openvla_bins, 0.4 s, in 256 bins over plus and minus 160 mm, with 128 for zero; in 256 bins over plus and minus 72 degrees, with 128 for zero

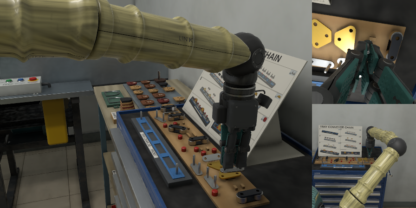R 170 121 705, 1 94 35, 14 34 -93, 5. Camera 1400, -1 -94 -35

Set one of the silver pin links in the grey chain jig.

82 114 153 128 184 149 0
